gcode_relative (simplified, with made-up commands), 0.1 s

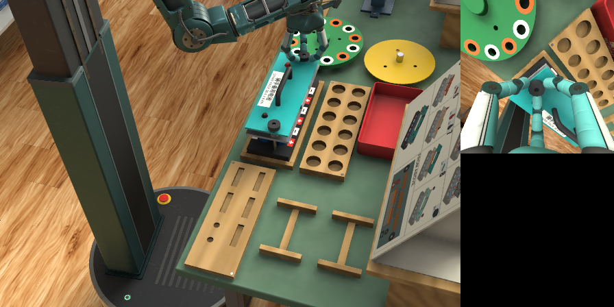R 396 213 118, 0 -1 -100, 20 -98 1, 28, tips 0 -24 151, 18 10 151, -20 11 151. Base. Camera 563 -1014 1114, -21 64 -74, 97 22 -8

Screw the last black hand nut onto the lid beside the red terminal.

G91 G1 X0.0 Y0.0 Z0.0 A0.0 B-0.2 C7.8 S30.7
M100 (thumb) 0.0 1.2 1.2
M100 (index) 2.1 0.8 0.8
M100 (middle) -1.5 1.3 0.6
